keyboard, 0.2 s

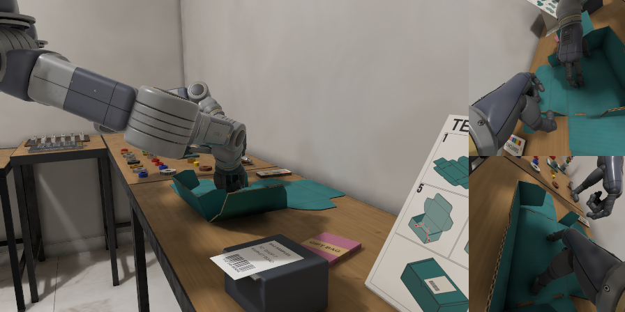R -35 322 993, 1 100 4, 0 -4 100, 96, tips 14 -17 120, 24 105 125, 6 113 124, -10 40 66, -22 39 60. L -17 242 1143, 10 99 -10, -72 14 68, 29, tips 16 -17 107, 16 -78 107, 6 -44 74, -10 -40 66, -22 -38 60. Base. Camera 1095, -1 20 98, 100 3 0

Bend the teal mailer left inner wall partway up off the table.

R> thumb 1 -1 1 index -1 1 -1 middle 0 -3 1 L> a44 r4 w31 q1
